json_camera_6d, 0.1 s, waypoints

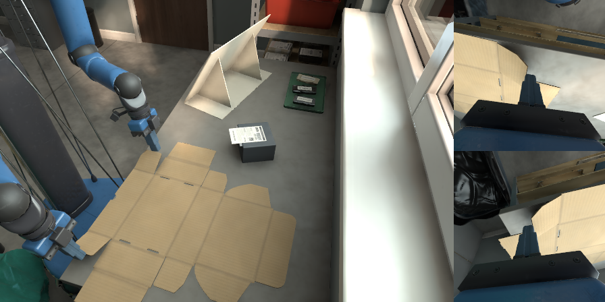R -364 251 726, 28 68 68, 31 -73 61, 0. L -239 -14 992, 22 79 57, 31 -61 73, 0. Base. Camera 738, 0 -71 -71
{"right": {"position": [-0.364, 0.251, 0.726], "rotation": [-0.910, -0.041, 0.413, 0.310, -0.729, 0.610], "gripper": 0.000}, "left": {"position": [-0.239, -0.014, 0.992], "rotation": [-0.925, -0.017, 0.381, 0.312, -0.608, 0.730], "gripper": 0.000}, "base": [0.000, 0.000, 0.000]}

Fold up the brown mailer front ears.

{"right": {"position": [-0.373, 0.248, 0.726], "rotation": [-0.908, -0.050, 0.416, 0.315, -0.736, 0.599], "gripper": 0.000}, "left": {"position": [-0.249, -0.013, 0.987], "rotation": [-0.926, -0.019, 0.378, 0.318, -0.580, 0.750], "gripper": 0.000}, "base": [0.000, 0.000, -0.001]}
